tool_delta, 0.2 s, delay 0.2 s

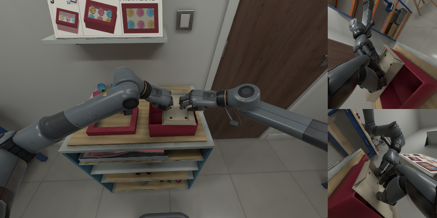R 101 383 392, -38 82 43, -90 -44 4, 21, tips 17 30 123, 25 68 125, 6 68 125, -13 40 66. L -2 389 398, 7 90 43, -100 6 4, 0, tips 16 -40 123, 24 -51 125, 6 -53 124, -14 -43 56. Base. Head -2 45. Camera 523, 0 71 71, 100 0 0

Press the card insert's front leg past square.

R504495507509500496501t502499500i500500500m500499499r500500500 L500499500500500500500t507464479i498520489m500516490r500500500 B500500500
